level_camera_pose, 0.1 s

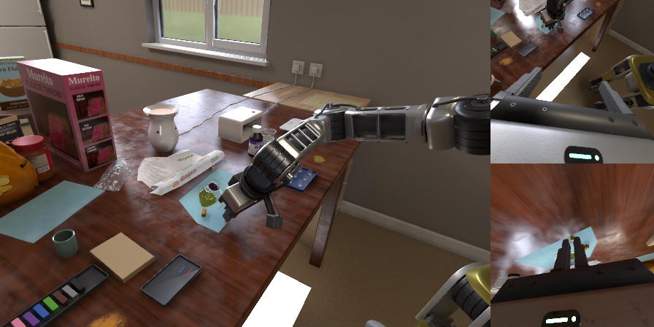R -9 416 526, -36 87 35, -70 0 -71, 9. L 162 197 110, -6 62 78, 99 12 -2, 110. Camera 447, 3 47 88, 100 -6 0
R498604382464587535430500429009 L540549277494562578599512498110

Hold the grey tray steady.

R498601381465587534429499430009
